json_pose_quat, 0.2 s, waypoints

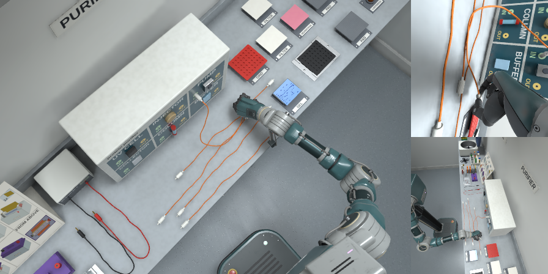R 612 -331 39, 57 -53 -62, 64 76 -6, 3, tips 18 33 107, 19 57 109, 7 45 63, -10 43 56, -22 41 51. Base. Camera 292 161 1483, 20 -19 -96, -66 -76 1
{"arm": {"position": [0.612, -0.331, 0.039], "rotation": [0.397, 0.297, 0.851, -0.174], "gripper": 0.003, "thumb": [0.018, 0.033, 0.107], "index": [0.019, 0.057, 0.109], "middle": [0.007, 0.045, 0.063], "ring": [-0.010, 0.043, 0.056], "little": [-0.022, 0.041, 0.051]}, "base": [0.000, 0.000, 0.000]}

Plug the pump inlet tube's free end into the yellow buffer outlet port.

{"arm": {"position": [0.607, -0.318, 0.056], "rotation": [0.415, 0.171, 0.880, -0.156], "gripper": 0.000, "thumb": [0.020, 0.050, 0.097], "index": [0.022, 0.041, 0.099], "middle": [0.007, 0.046, 0.061], "ring": [-0.010, 0.044, 0.055], "little": [-0.022, 0.042, 0.050]}}
